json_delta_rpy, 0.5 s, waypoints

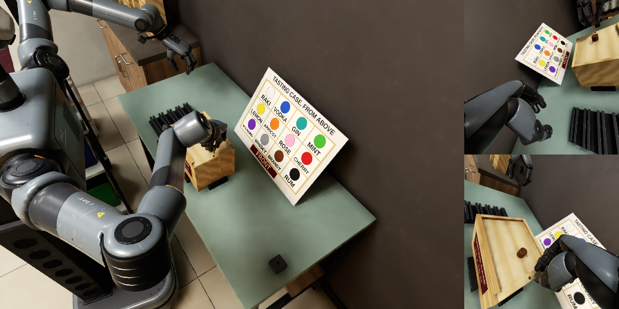R 496 -43 199, 3 3 -100, 68 73 4, 2, tips 17 36 123, 24 51 123, 6 58 125, -14 43 56. L 500 366 220, 1 0 -100, -83 55 0, 35, tips 16 -21 123, 26 -73 124, 6 -72 124, -13 -40 66. Base. Camera 348 -656 911, 21 60 -77, 94 -34 -1

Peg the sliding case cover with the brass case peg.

{"right": {"position": {"x": -0.9, "y": 1.9, "z": -8.8}, "rotation": {"roll": -1.0, "pitch": -2.7, "yaw": 0.0}, "grip": 0.00, "thumb": {"thumb_x": 0.9, "thumb_y": 13.7, "thumb_z": -4.9}, "index": {"index_x": 0.0, "index_y": -2.3, "index_z": -0.9}, "middle": {"middle_x": 0.0, "middle_y": -11.9, "middle_z": -5.9}, "ring": {"ring_x": 0.1, "ring_y": 0.0, "ring_z": -0.1}}, "left": {"position": {"x": 0.1, "y": -0.2, "z": -0.1}, "thumb": {"thumb_x": 0.1, "thumb_y": -0.1, "thumb_z": 0.0}, "index": {"index_x": 0.1, "index_y": -0.4, "index_z": -0.1}, "middle": {"middle_x": 0.0, "middle_y": 0.1, "middle_z": 0.0}, "ring": {"ring_x": 0.0, "ring_y": 0.3, "ring_z": 0.0}}}
